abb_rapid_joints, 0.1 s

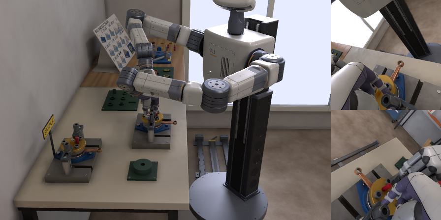R joints 114 57 -113 129 97 -43 2, 417 -112 130, 0 0 -100, 39 92 0, 12, tips 15 27 124, 16 65 126, 7 45 64, -10 41 56, -22 42 51. L joints 89 10 -84 66 123 -104 -101, 500 -6 130, 0 0 -100, 96 30 0, 11, tips 14 -30 124, 16 -67 125, 6 -44 64, -9 -41 57, -22 -41 52. Torso joints 643. Camera 1179 1046 842, -51 -71 -48, -81 59 -1
T_ROB_R: MoveAbsJ [114.3,57.1,-113.5,128.9,97.5,-42.8,1.8], vmax, fine, tool0;
T_ROB_R: g_MoveTo 12.4;
T_ROB_R: Set_thumb [14.9,27.4,124.4];
T_ROB_R: Set_index [16.2,64.9,126.1];
T_ROB_R: Set_middle [6.5,44.8,63.8];
T_ROB_R: Set_ring [-10.0,41.0,56.0];
T_ROB_R: Set_little [-21.8,41.7,50.9];
T_ROB_L: MoveAbsJ [88.7,9.8,-83.7,65.8,122.7,-104.3,-100.6], vmax, fine, tool0;
T_ROB_L: g_MoveTo 10.6;
T_ROB_L: Set_thumb [14.5,-29.9,124.3];
T_ROB_L: Set_index [16.1,-67.5,125.5];
T_ROB_L: Set_middle [6.3,-43.6,63.7];
T_ROB_L: Set_ring [-9.1,-41.3,56.9];
T_ROB_L: Set_little [-21.9,-40.6,51.5];
Set_torso [642.7];

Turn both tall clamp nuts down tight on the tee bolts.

T_ROB_R: MoveAbsJ [108.8,55.8,-108.5,122.6,113.4,-47.8,-26.8], vmax, fine, tool0;
T_ROB_R: g_MoveTo 20.0;
T_ROB_R: Set_thumb [14.9,22.1,124.0];
T_ROB_R: Set_index [15.1,71.0,125.3];
T_ROB_R: Set_middle [6.5,43.7,69.0];
T_ROB_R: Set_ring [-10.0,39.9,61.7];
T_ROB_R: Set_little [-20.8,39.1,55.0];
T_ROB_L: MoveAbsJ [88.0,15.4,-83.1,72.3,123.3,-94.0,-86.1], vmax, fine, tool0;
T_ROB_L: g_MoveTo 18.4;
T_ROB_L: Set_thumb [14.6,-23.7,124.4];
T_ROB_L: Set_index [15.5,-70.6,125.2];
T_ROB_L: Set_middle [6.3,-43.6,69.9];
T_ROB_L: Set_ring [-9.7,-40.2,61.0];
T_ROB_L: Set_little [-20.9,-39.1,55.7];
Set_torso [644.3];
